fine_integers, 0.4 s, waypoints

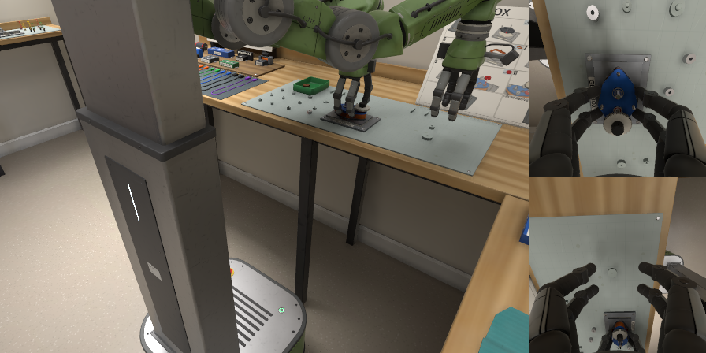R 411 -398 949, 0 0 -100, -100 2 0, 59, tips 18 -38 147, 18 38 146, -18 38 146, -18 -38 147. L 414 -161 892, 1 -1 -100, 100 -1 1, 46, tips 18 31 146, 18 -31 146, -18 -30 146, -18 30 146. Base. Camera -403 -536 1246, 63 54 -55, 64 -77 -2
41120,-39813,94862,-21998,22392,-5,5916,1843,-3761,14650,1842,3755,14622,-1842,3799,14646,-1842,-3791,14661,41401,-16051,89186,22262,21938,75,4552,1843,3063,14627,1842,-3089,14625,-1842,-2992,14625,-1842,2989,14632,0,0,0

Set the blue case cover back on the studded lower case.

41121,-39810,94864,-21999,22392,-5,5923,1843,-3711,14669,1842,3712,14628,-1842,3867,14648,-1842,-3881,14663,41401,-16047,89198,22261,21940,75,6039,1844,3768,14631,1842,-3766,14625,-1842,-3765,14627,-1842,3767,14635,3,-5,-1
